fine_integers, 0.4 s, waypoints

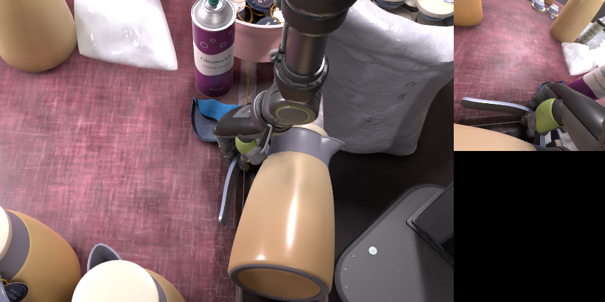R 309 -390 21, 13 33 -93, 15 -94 -31, 4, tips 16 40 112, 25 59 112, 6 60 113, -12 48 56, -25 45 51. Camera 576 -144 845, -29 -30 -91, -74 67 2
30866,-38956,2112,-27964,-1830,-2165,355,1554,3982,11224,2522,5944,11202,599,5972,11338,-1198,4753,5571,-2545,4483,5135

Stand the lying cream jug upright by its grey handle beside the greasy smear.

31203,-41027,14477,-32045,-3777,-4449,0,2486,7646,8856,2194,3987,10351,512,4168,10339,-1201,4758,5541,-2527,4487,5139
